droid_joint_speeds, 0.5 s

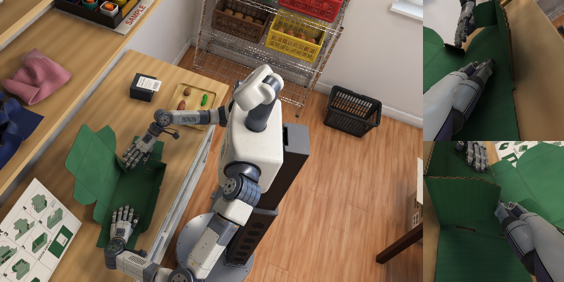R joints 0 26 -15 107 57 -61 -44, 452 -134 851, 11 18 -98, 51 83 21, 29, tips 55 104 74, 27 143 97, 4 153 102, -18 145 97, -40 123 85. L joints 32 50 -61 78 124 -53 -99, 456 207 806, 3 -32 -95, -4 95 -32, 30, tips 56 -104 75, 27 -143 97, 4 -154 101, -18 -145 98, -40 -123 85. Torso joints 795. Base. Camera 275 860 2366, -7 -61 -79, -98 -9 15

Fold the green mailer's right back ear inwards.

[0.05, 0.18, 0.12, -0.14, 0.41, -0.13, -0.36, 0.69, 0.001, 0.000, 0.000, 0.000, 0.000, 0.000, 0.000, 0.000, 0.000, 0.000, 0.000, 0.000, 0.000, 0.000, 0.000, 0.00, 0.00, 0.00, 0.00, 0.00, 0.00, 0.00, 0.84, 0.000, 0.000, 0.000, 0.000, 0.000, 0.000, 0.000, 0.000, 0.000, 0.000, 0.000, 0.000, 0.000, 0.000, 0.000, 0.001, 0.000, 0.000, 0.000]
